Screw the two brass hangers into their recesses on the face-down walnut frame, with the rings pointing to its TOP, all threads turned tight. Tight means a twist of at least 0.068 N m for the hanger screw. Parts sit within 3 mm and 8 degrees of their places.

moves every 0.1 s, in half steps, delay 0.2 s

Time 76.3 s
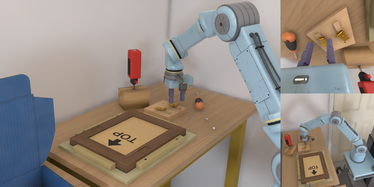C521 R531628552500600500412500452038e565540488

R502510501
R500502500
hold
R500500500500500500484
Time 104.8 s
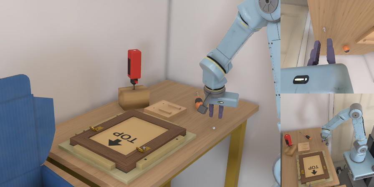C521 R564627522510596527406500533019e583520455

hold
hold
hold
R502504501
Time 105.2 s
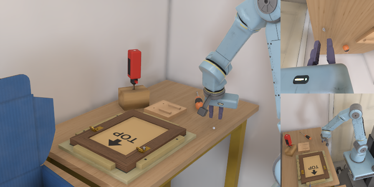C521 R564627522511595529405501532019e582520455

R502510501500498500500
R501522498
R500532497500496500500
R500536500
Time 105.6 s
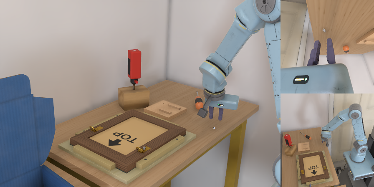C521 R564629522510595529405501532019e581521456

R500536500
R500526500
R500514500
R500504500
